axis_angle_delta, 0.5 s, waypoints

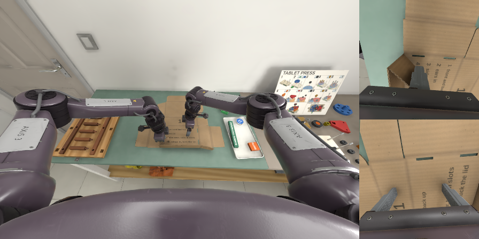R 546 -52 15, 0 8 -100, -100 0 0, 104. L 450 94 45, 4 -10 -99, 100 0 4, 0. Base. Head 0 54. Camera 124 0 694, 58 0 -81, 0 -100 0

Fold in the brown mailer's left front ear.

right position: -0.2 -0.1 -1.5; rotation: 0.61 0.12 0.78 0.7; gripper: 10.4
left position: -2.6 -2.6 -0.8; rotation: -0.05 1.00 0.03 1.8; gripper: 0.0
base: 0.0 0.0 0.0
